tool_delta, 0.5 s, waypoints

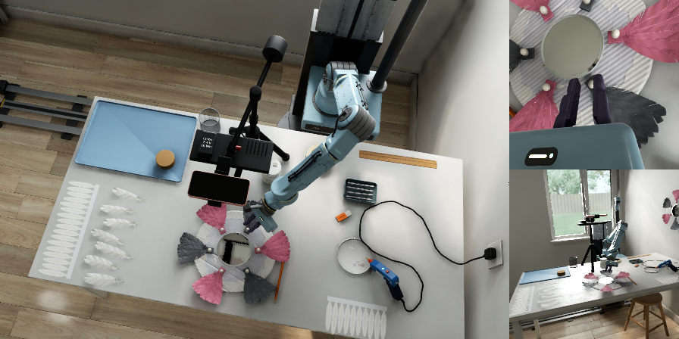R 37 1562 461, -63 65 -42, -56 0 83, 20. Base. Camera 1617, 4 92 40, 100 -4 0

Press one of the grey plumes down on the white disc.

R582505579495500505500 B500500500
